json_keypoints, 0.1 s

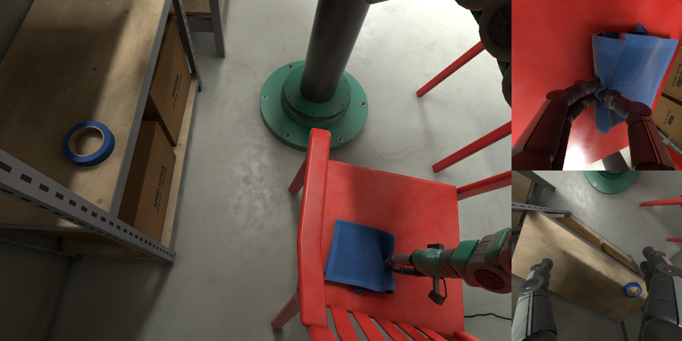R 533 0 910, 0 0 -100, -30 95 0, 126, tips 0 -75 146, 12 74 147, -12 74 147. L 201 799 455, 31 -20 -93, 78 -50 37, 0, tips 0 11 147, 12 -3 145, -12 -4 147. Camera 567 764 1226, -13 -38 -91, -95 31 1
{"right": {"points": [533.1, 0.2, 1030.5, 554.7, -69.5, 910.5, 511.3, 70.0, 910.5], "thumb": [0.0, -74.9, 145.6], "index": [11.5, 73.6, 146.7], "middle": [-11.5, 73.6, 146.7]}, "left": {"points": [163.4, 823.0, 566.3, 208.4, 794.3, 458.4, 192.7, 804.3, 451.0], "thumb": [0.0, 10.5, 146.6], "index": [11.5, -3.4, 145.1], "middle": [-11.5, -3.6, 146.5]}}

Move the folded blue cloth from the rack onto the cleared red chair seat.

{"right": {"points": [533.1, 0.3, 1030.6, 554.8, -69.4, 910.6, 511.4, 70.1, 910.6]}, "left": {"points": [171.0, 819.5, 564.7, 219.4, 788.4, 458.9, 204.0, 798.2, 450.8], "thumb": [0.0, -16.5, 131.1], "index": [11.5, 11.9, 137.5], "middle": [-11.5, 14.6, 137.3]}}
